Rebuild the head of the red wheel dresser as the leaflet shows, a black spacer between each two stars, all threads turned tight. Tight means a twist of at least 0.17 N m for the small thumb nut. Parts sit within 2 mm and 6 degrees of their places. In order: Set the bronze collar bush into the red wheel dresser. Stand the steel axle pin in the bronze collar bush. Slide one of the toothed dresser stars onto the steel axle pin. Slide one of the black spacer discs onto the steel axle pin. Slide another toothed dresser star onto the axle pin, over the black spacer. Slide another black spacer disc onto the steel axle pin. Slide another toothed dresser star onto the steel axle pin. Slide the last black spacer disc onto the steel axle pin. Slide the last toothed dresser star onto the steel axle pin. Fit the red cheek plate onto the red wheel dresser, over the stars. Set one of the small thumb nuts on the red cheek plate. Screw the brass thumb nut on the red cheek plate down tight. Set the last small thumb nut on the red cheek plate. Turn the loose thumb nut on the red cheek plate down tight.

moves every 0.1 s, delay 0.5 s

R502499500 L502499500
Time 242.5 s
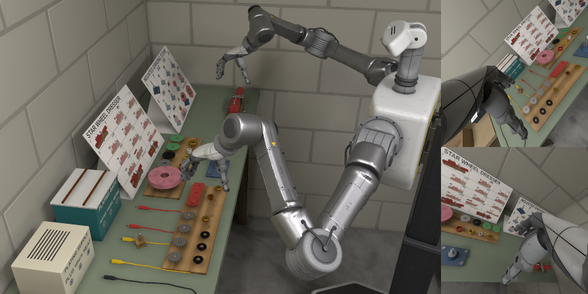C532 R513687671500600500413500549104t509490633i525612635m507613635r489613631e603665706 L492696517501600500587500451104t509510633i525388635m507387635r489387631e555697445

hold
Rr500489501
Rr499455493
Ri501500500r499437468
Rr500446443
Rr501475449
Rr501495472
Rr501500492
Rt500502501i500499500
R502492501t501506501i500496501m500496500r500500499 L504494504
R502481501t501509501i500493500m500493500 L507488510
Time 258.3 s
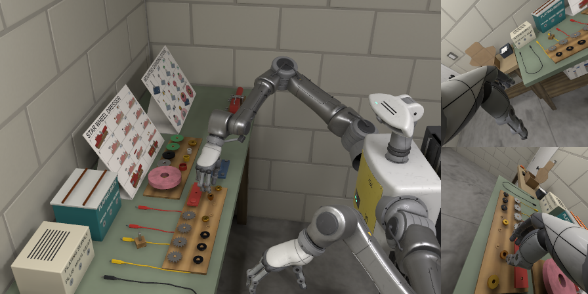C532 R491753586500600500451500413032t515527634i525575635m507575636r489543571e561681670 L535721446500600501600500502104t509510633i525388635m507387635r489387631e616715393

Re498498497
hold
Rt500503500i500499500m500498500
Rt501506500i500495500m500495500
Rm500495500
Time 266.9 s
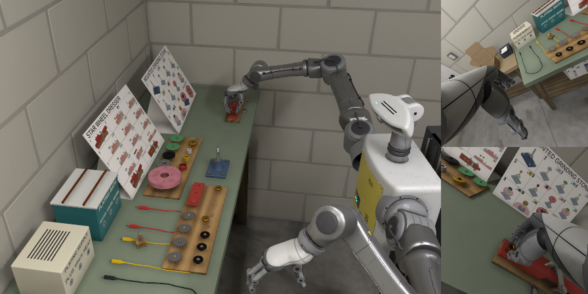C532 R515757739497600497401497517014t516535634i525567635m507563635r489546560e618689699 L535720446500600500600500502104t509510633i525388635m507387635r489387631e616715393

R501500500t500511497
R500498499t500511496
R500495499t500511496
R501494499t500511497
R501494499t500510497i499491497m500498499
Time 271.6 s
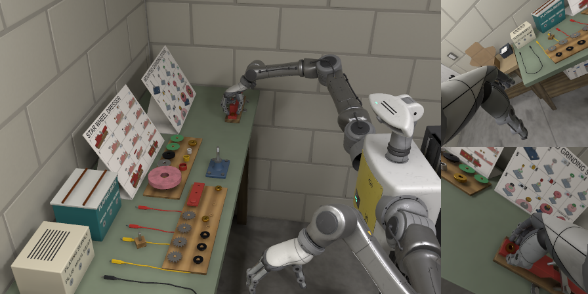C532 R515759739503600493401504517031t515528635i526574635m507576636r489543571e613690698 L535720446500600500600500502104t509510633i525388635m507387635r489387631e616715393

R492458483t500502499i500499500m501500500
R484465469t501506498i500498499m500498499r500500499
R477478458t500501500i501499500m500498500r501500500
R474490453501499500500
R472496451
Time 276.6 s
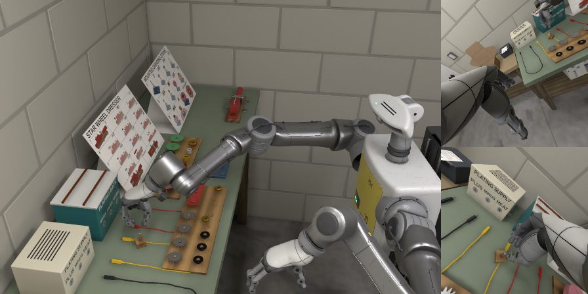C532 R435746530500600500400500508018t516533634i526568635m507568635r489543571e533698584 L535721446500600501600500502104t509510633i525388635m507387635r489387631e617715393

hold
hold
R502508502
R502517503
R502522503
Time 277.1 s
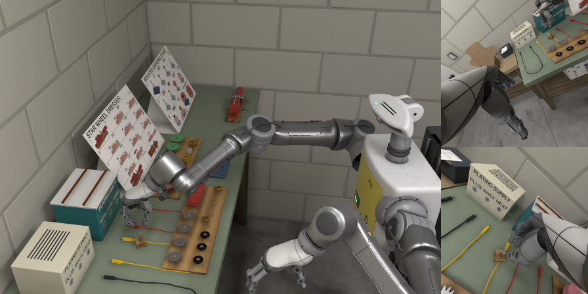C532 R435746531500600500400500508018t516533634i526568635m507568635r489543571e532698585 L535721446500600501600500502104t509510633i525388635m507387635r489387631e616715393

R502522502
R502519502
R502513501e501506496
R502506501e501504495
Re501505496
hold
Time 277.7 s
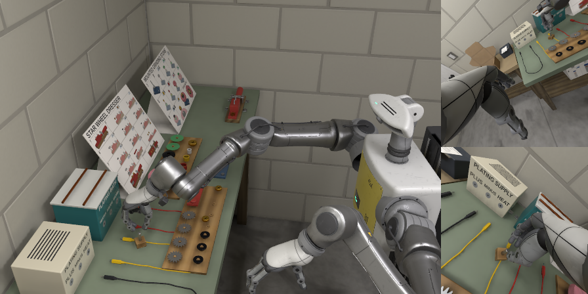C532 R435752531500600500400500508018t516533634i526568635m507568635r489543571e531701587 L535721446500600501600500502104t509510633i525388635m507387635r489387631e616715393

Rt500502500i500498500m500498500
Rt501505500i500495500m500495500
Rt501505500
Rt501505500i499495500m500495500
Rt501505500i499495500m500495500
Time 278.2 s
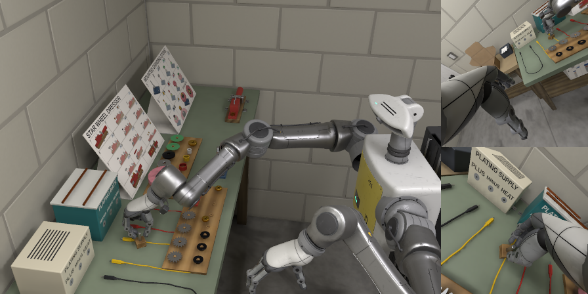C532 R435758531500600500400500508018t516533634i526568635m507568635r489543571e531704587 L535721446500600501600500502104t509510633i525388635m507387635r489387631e616715393

Rt501504500i500495500m500495500
Rt501505500i500494500m500495500
Rt500502499i500498499m500499499
Rt501506498i499497499m500498499r500501499
Rt501511496i499496498m500497498r500500497
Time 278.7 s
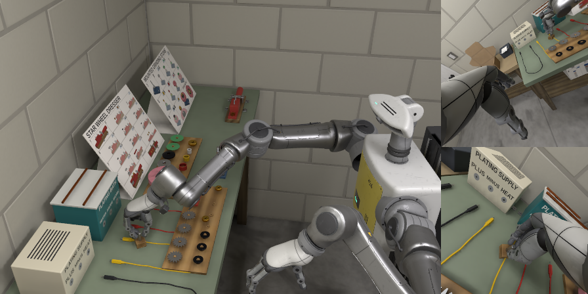C532 R435759532500600500400500508008t517538634i526563636m507563635r489543571e531704587 L535721446500600501600500502104t509510633i525388635m507387635r489387631e616715393

Rt501512496i498495498m500495498
Rt501511496i498494497r500500497
Rt501510497m499495498r500500497
Rt501510497r500500497
Rt501510497i499493498r500501497
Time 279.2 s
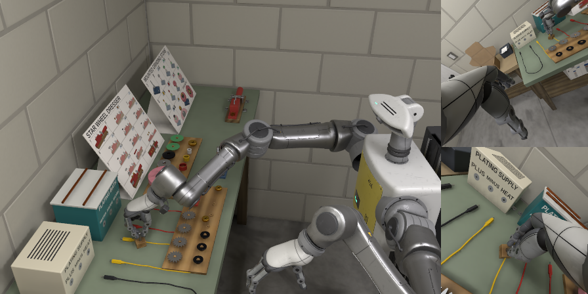C532 R435758532500600500400500508002t517541635i526559636m507559635r489543571e531704587 L535721446500600501600500502104t509510633i525388635m507387635r489387631e616715393

hold
Rt501509497r500501497
Rt501509497m500498499r500501497
hold
R502499501
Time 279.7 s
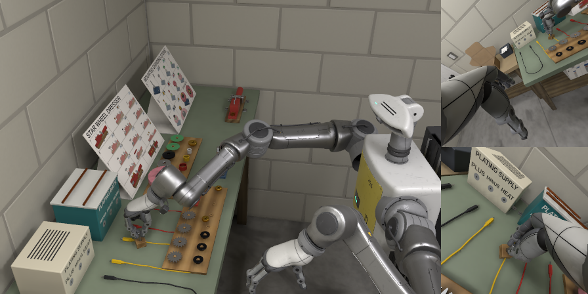C532 R435759531500600500400500508000t517544634i526560635m506557635r489543566e531704587 L535721446500600501600500502104t509510633i525388635m507387635r489387631e616715393

Rt500508497i498493498r500501498
hold
hold
R501490501
R500481501
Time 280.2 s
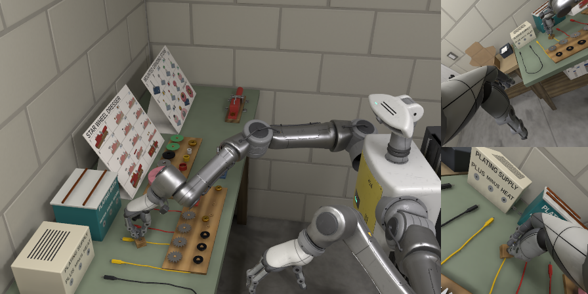C532 R435759531500600500400500508000t518546633i527559636m506554634r489545562e531704587 L535721446500600501600500502104t509510633i525388635m507387635r489387631e616715393

R500478500
R500481500
R501488501
hold
hold
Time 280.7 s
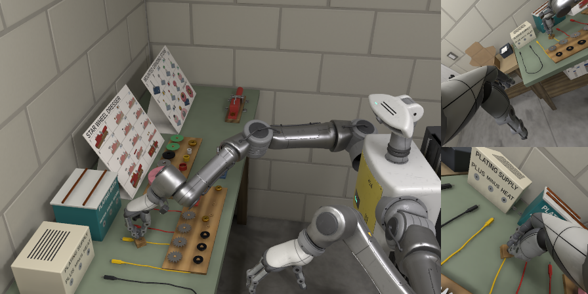C532 R435757531500600500400500508000t518547633i526558636m506554634r489546560e531703587 L535721446500600501600500502104t509510633i525388635m507387635r489387631e616715393

hold
R504489507
R507479514e500484516
R509469524e501476528
R512466533e501475537
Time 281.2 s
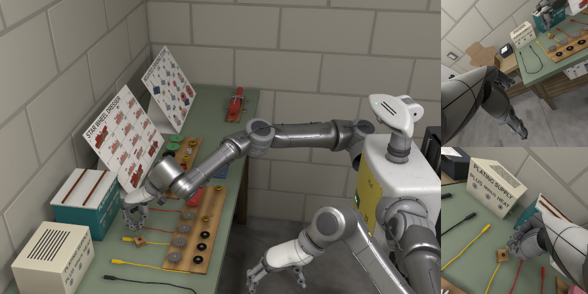C532 R434750531500600500400500508000t518547633i526558636m506554634r489546560e532701584 L535721446500600501600500502104t509510633i525388635m507387635r489387631e616715393

R513469543e503477546
R513477549e505482549
R512486553e506488549
R512493554500501499500e508492548
R512497555e510495547
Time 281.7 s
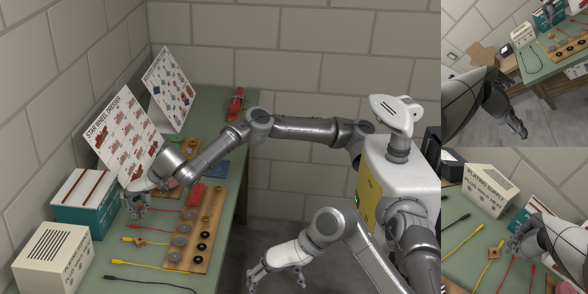C532 R436741538500600500400500508000t518547633i526558636m506554634r489546560e532694592 L535721446500600501600500502104t509510633i525388635m507387635r489387631e616715393

R512499555e512498546
R512500556e514499544
R512499556500501499500
R512499555
R513499554
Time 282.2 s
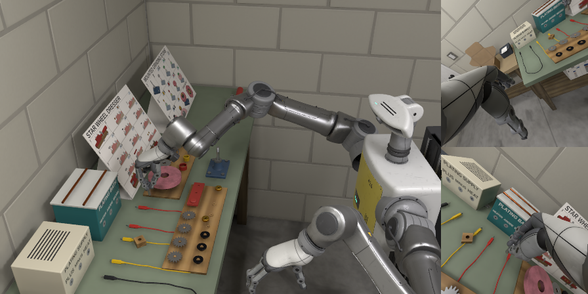C532 R442733564499600500400499509000t518547633i526558636m506554634r489546560e535684620 L535720446500600501600500502104t509510633i525388635m507387635r489387631e616715393

R514500554e520500535
R515499554500501500500e522499534
R516498553e523500532
R517499553500501499500e525502531
R519500553e526502529
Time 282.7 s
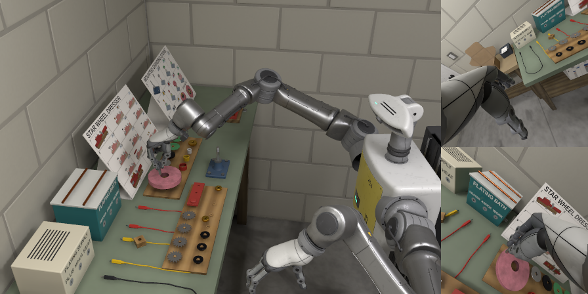C532 R448733593500600500400500510000t518547633i526558636m506554634r489546560e543683646 L535721446500600501600500502104t509510633i525388635m507387635r489387631e616715393

R520500552e527502528
R521499551499501500500e528502527
R521498551e529503525
R523499551499501501500e531503524
R523499550
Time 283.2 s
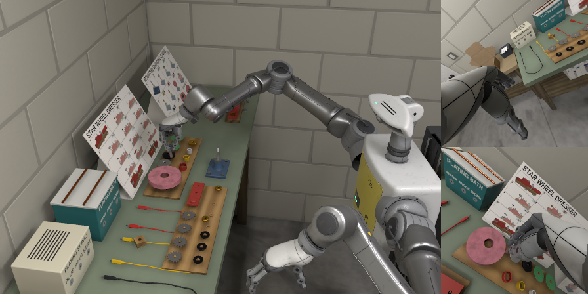C532 R456733622500600500401500511000t518547633i526558636m506554634r489546560e556683666 L535721446500600501600500502104t509510633i525388635m507387635r489387631e616715393

R525499549499500501500
R526500549499501502500
R526499549499501502500t500506498m500498499r500501500
R527499548t499502500i499499499m500499500
R528499547499501501500t499502499i499498499
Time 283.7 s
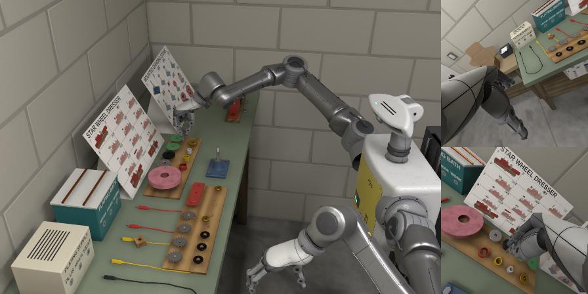C532 R466733649499600499401499512000t518547633i526558636m506554633r489546560e573684681 L535720446500600501600500502104t509510633i525388635m507387635r489387631e616715393

R529499547499501501500t500503499m500498499
R530499547499501502500t500505498i499496499m500497499
R530499546t500506498
R530499546499500501500t500506498
R530499546499500501500t500506498m500497498
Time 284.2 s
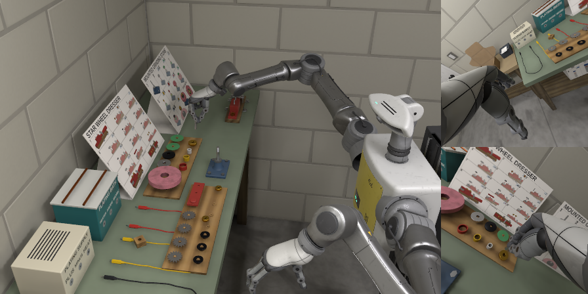C532 R479733676496600497401496513000t518549633i525555634m506555634r489547560e592686692 L535720446500600501600500502104t509510633i525388635m507387635r489387631e616715393

R530499547499501502500t500507498
R530498546499501502500t500507498
R530499546499501501500t499499500i499497499m501501501
R530499546499501501500t499500500r500499502
R529501545499501502500t500499500i499497499r500498503
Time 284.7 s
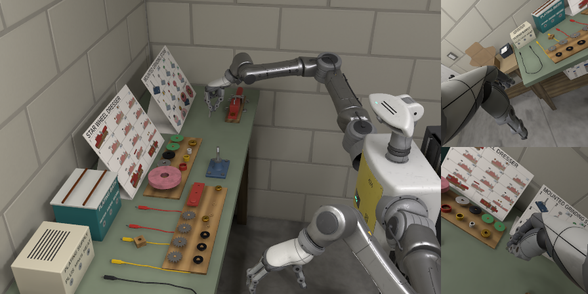C532 R495733701493600495401493514000t518548633i526557636m506554634r489547560e610687697 L535720446500600500600500502104t509510633i525388635m507387635r489387631e616715393

R528505542r500498504
R521518531
R513531518r500500502
R506531507500500500500
R503523502
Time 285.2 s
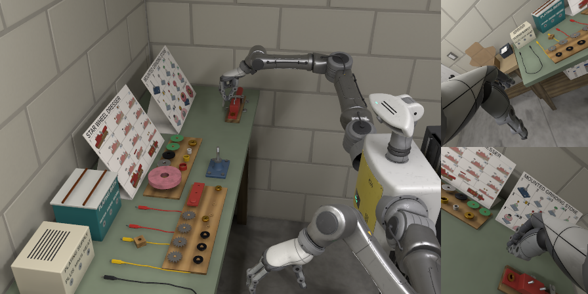C532 R510733726489599493402491516000t518547633i526557636m506555634r489546561e622687698 L535720446500600500600500502104t509510633i525388635m507387635r489387631e616715393

R502511499t500501500
hold
R501498499
hold
hold
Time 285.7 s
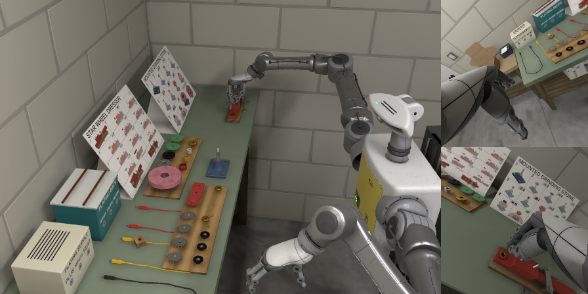C532 R517745738488599492402490516000t518547633i526557636m506555634r489545565e624688698 L535720446500600500600500502104t509510633i525388635m507387635r489387631e616715393

hold
R504499499
R507500498
R508501498
R506502498
R504502498
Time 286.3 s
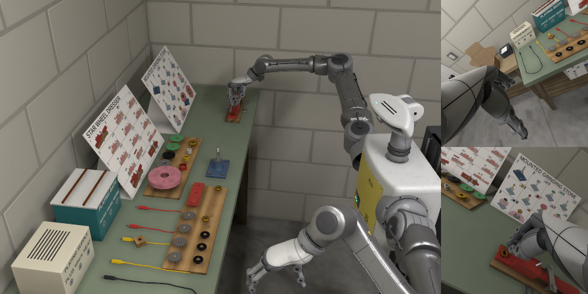C532 R517748738488599492402490516000t518547634i526557636m506555635r489545565e624688698 L535720446500600500600500502104t509510633i525388635m507387635r489387631e616715393

R502502499
R501503499
R500504499
R499504499500500498500
R499504500499500495500
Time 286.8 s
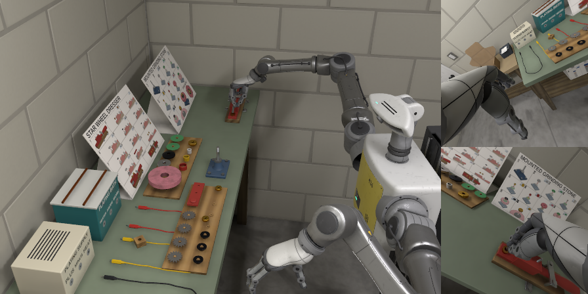C532 R520749738488599492402490516000t518547634i526557636m506555635r489545565e626688698 L535720446500600500600500502104t509510633i525388635m507387635r489387631e616715393

R498503500499500493500
R497503500499500493500
R497502500499500493500
R498501500499500494500
R499500499m500499500
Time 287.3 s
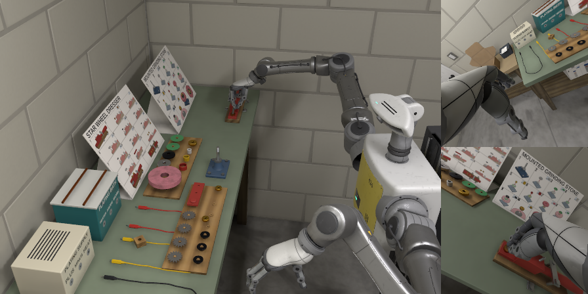C532 R520751738490599492402492516000t518547634i526557636m506555635r489545565e625688698 L535720446500600500600500502104t509510633i525388635m507387635r489387631e616715393

R500499499500501499500
hold
Ri499496499
hold
Rt500502500
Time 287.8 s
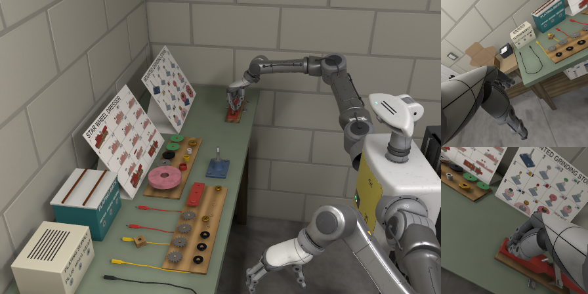C532 R518753738502599490401504516000t518547634i526557636m506555635r489545565e618689698 L535720446500600500600500502104t509510633i525388635m507387635r489387631e616715393

hold
R500499498
Rm500499500r500499501
hold
Rr500499502
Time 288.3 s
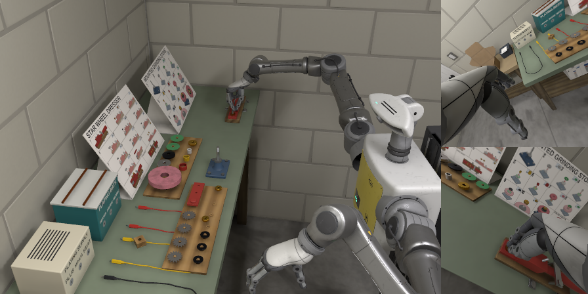C532 R518753738503599490402504517000t518547634i527557636m506554635r489545565e617689698 L535720446500600500600500502104t509510633i525388635m507387635r489387631e616715393

hold
Rr500500502
hold
hold
hold
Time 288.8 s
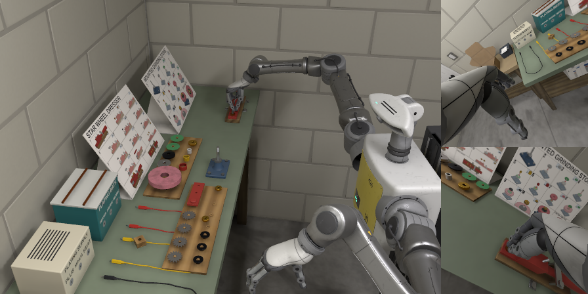C532 R518753738503599490402504517000t518547634i527557636m506554635r489544566e617689698 L535720446500600500600500502104t509510633i525388635m507387635r489387631e616715393

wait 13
Rt500501500
Rt499497500i499500500m501503500r500500501
R500499500t498488501i501510501m501512501r500499503
Rt497482500i500513499m500514499
Rt497484500i499515499m500516500r500500503
Ri499514499m500515500
R500499499i499512500m501513501
Ri498509500m501510501
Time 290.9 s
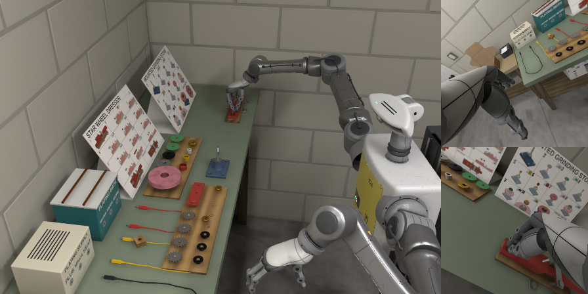C532 R518753738503599490402504517000t518546634i527558636m506555635r489544568e617689698 L535720446500600500600500502104t509510633i525388635m507387635r489387631e616715393

Ri499502500m501503501
Ri500497501m500497501
R500498500i501495500m500495500
hold
R499499499i500498500m500498500
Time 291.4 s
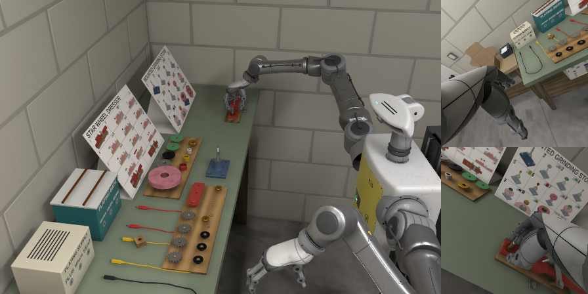C532 R518753738503599490402504517033t515528634i526577635m507577635r489544572e617689698 L535720446500600500600500502104t509510633i525388635m507387635r489387631e616715393

R499500499
hold
R500499500
hold
hold
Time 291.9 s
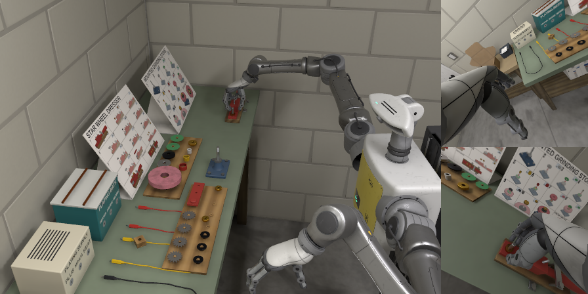C532 R517753738503599490402504517031t515528634i526574635m507575635r489544572e616689698 L535720446500600500600500502104t509510633i525388635m507387635r489387631e616715393

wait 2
R501488499
R500475498t500499500i500501500m500501500
R498464490t499495500i500505500m500504500
R494460480500499500500t499492500i500508500m500508500
R488468467501499500500t498490500i500510500m500510500
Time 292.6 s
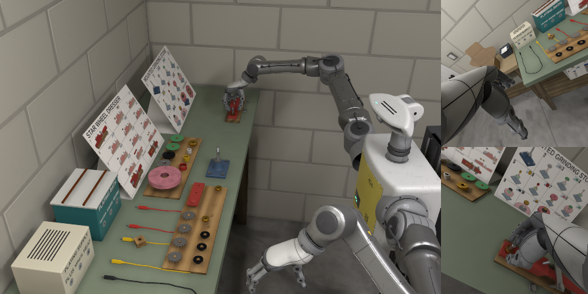C532 R516753738503599490402504517030t515528634i526574636m507574636r489544572e616689698 L535720446500600500600500502104t509510633i525388635m507387635r489387631e616715393

R482481456501498500500t499491500i500508500m500509500 L501500499
R479491451501498500500i500505500
R477495449502497501500
R477498449502497501500
R478499449501497501500
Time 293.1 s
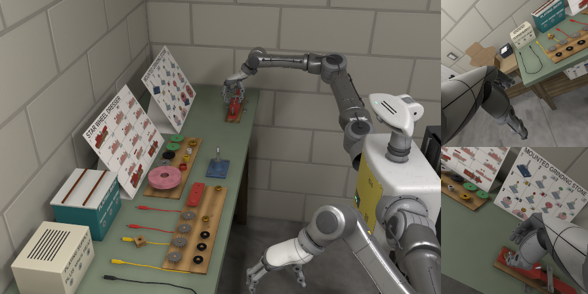C532 R515740734503599490401504516038t514524634i526578636m507578636r489544572e617688698 L535720446500600500600500502104t509510633i525388635m507387635r489387631e616715393

R478499450501497501500
R478499450501498501500
R478500449501498501500e477499496
R479499449501497501500e475496494
R481498449502497501500e474499494
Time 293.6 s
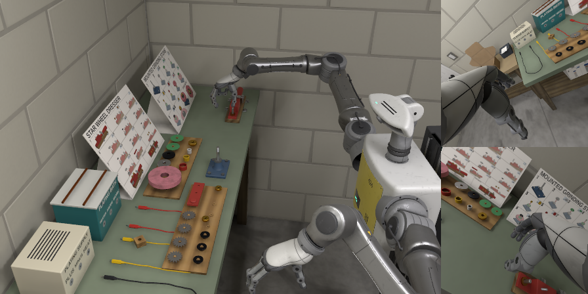C532 R504735709503600494401503513055t513515634i526586636m507587636r489544572e615687698 L535720446500600500600500502104t509510633i525388635m507387635r489387631e616715393

R482499448502497501500e472501493
R483500448e470501492
R484499448501498501500e469500490
R486500448501497501500e469501489
R486499447501497501500e468501487
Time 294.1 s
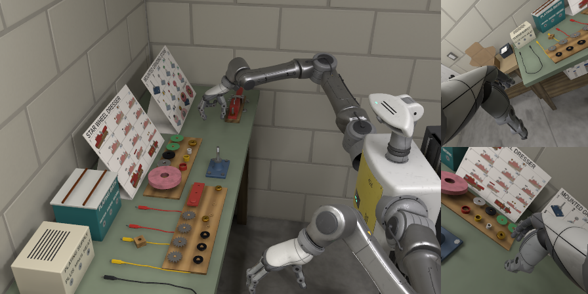C532 R492735682501600496400502508056t513515634i526586636m507587636r489544572e604687696 L535720446500600500600500502104t509510633i525388635m507387635r489387631e616715393

R488499447501497500500e466499484
R489499446500497500500e467499483
R491499447e467499481
R491499447499498501500e468500480
R493499446500497501500e468500478
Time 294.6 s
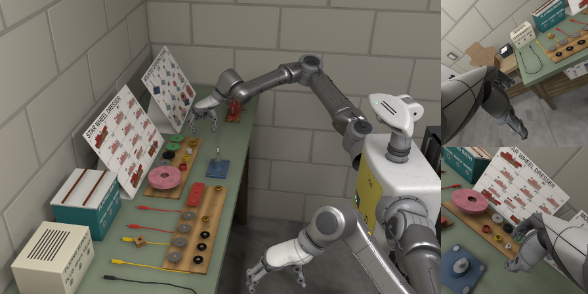C532 R483735654500600499400500504056t513515634i526586636m507587636r489544572e589687691 L535721446500600500600500502104t509510633i525388635m507387635r489387631e616715393

R494499446500497500500e468498475
R495499446500498500500
R496499446499498500500
R497499447499497500500
R497499446500497501500e471498467
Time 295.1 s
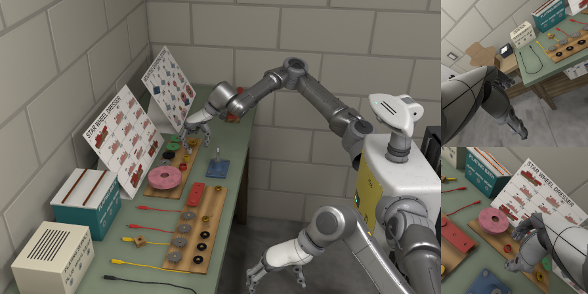C532 R477735625500600500400500500056t513515634i526586636m507587636r489544572e572686682 L535721446500600500600500502104t509510633i525388635m507387635r489387631e616715393

R497499446500498501500e472497464
R497500446500498500500e473499462
R497505449500497500500e475503463
R497513453499497501500e478508467
R498525464499498501500
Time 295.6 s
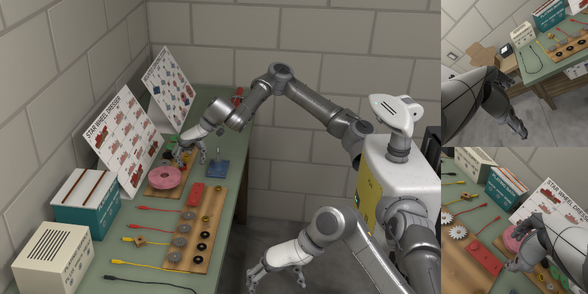C532 R474735595501600500400501495056t513515634i526586636m507587636r489544572e556686667 L535721446500600500600500502104t509510633i525388635m507387635r489387631e616715393

R499534477
R501532490
R501523498
R502512501
hold
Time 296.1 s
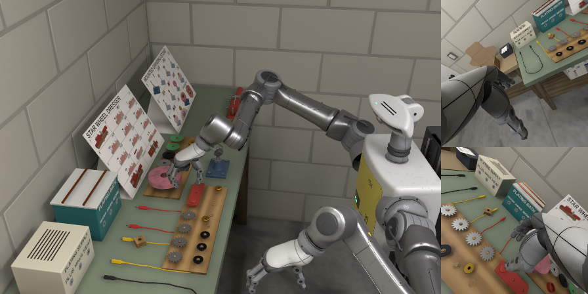C532 R472738567500600500400500490056t513515634i526586636m507587636r489544572e543686647 L535721446500600500600500502104t509510633i525388635m507387635r489387631e616715393

hold
hold
hold
R501500501
R502504502
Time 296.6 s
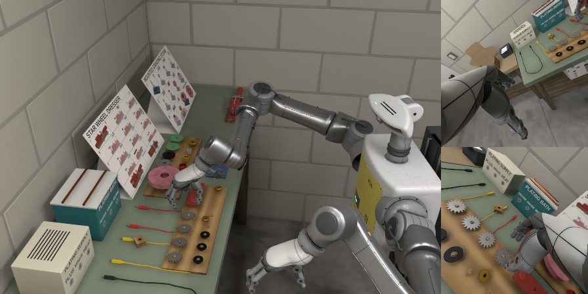C532 R471752560500600500401500490056t513515634i526586636m507587636r489544572e538694643 L535721446500600500600500502104t509510633i525388635m507387635r489387631e616715393

R504513503500500502500
R505520504
R504523503500500502500e499514504
R503520502e498511500
R502514501e498508499
R501508501
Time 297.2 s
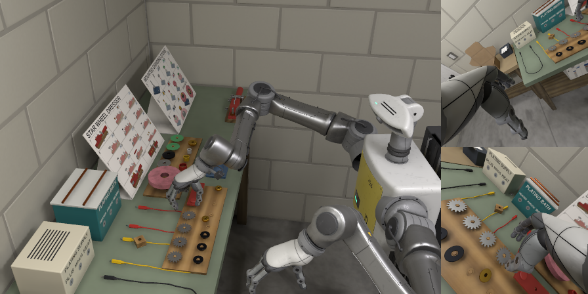C532 R472753560500600500401500490056t513515634i526586636m507587636r489544572e538694643 L535721446500600501600500502104t509510633i525388635m507387635r489387631e616715393

R500505501
R501503501
hold
hold
hold
